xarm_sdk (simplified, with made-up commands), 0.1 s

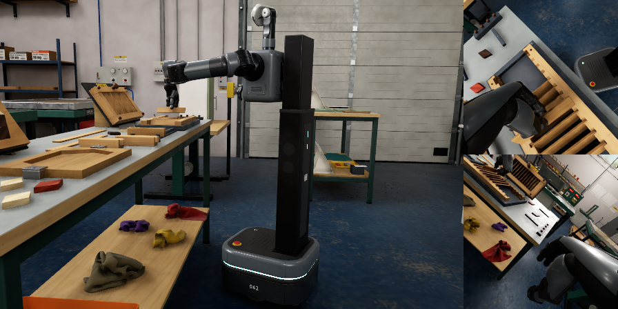R 402 -482 994, 0 1 -100, 87 50 1, 52, tips 17 12 124, 27 81 125, 6 81 125, -16 81 121. L 527 158 947, -24 57 -79, -27 74 62, 0, tips 16 -38 123, 24 -55 125, 6 -55 124, -13 -42 57. Base. Camera -727 1844 1051, 46 -87 -17, -88 -47 2
right.set_servo_cartesian([402.0, -481.9, 994.5, 179.6, -0.2, 120.0])
right.set_gripper_position(463)
right.move_thumb(16.8, 12.3, 123.7)
right.move_index(26.6, 80.9, 124.8)
right.move_middle(5.6, 81.3, 124.6)
right.move_ring(-15.7, 81.4, 121.4)
left.set_servo_cartesian([526.8, 157.8, 947.4, 141.9, -1.4, -158.8])
left.set_gripper_position(0)
left.move_thumb(16.3, -38.1, 123.1)
left.move_index(24.1, -54.5, 125.2)
left.move_middle(5.6, -54.6, 124.2)
left.move_ring(-13.5, -41.9, 56.7)
base.move(0.0, 0.0, 0.0)

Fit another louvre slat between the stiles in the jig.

right.set_servo_cartesian([401.9, -482.0, 994.4, 179.6, -0.2, 120.0])
right.move_thumb(16.9, 11.6, 123.6)
right.move_index(26.8, 81.5, 124.8)
right.move_middle(5.6, 82.0, 124.6)
right.move_ring(-15.8, 81.8, 121.4)
left.set_servo_cartesian([548.4, 111.6, 945.3, 139.6, -1.3, -159.0])
left.move_thumb(20.5, -63.2, 111.9)
left.move_index(23.2, -38.9, 118.4)
left.move_middle(5.6, -42.8, 118.4)
left.move_ring(-13.4, -42.0, 56.7)
